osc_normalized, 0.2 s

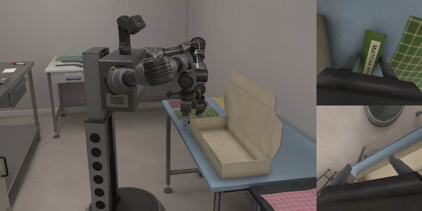R 407 -303 204, 0 0 -100, 0 100 0, 110. L 451 196 19, 0 0 -100, -24 97 0, 63. Base. Camera 491 -1653 776, -15 93 -34, 99 15 -1

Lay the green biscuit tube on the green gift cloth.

[0.000, 0.000, 0.000, 0.000, 0.000, 0.000, -1.00, 0.001, 0.000, 0.004, 0.000, 0.000, 0.000, -0.07, 0.000, 0.000, 0.000]
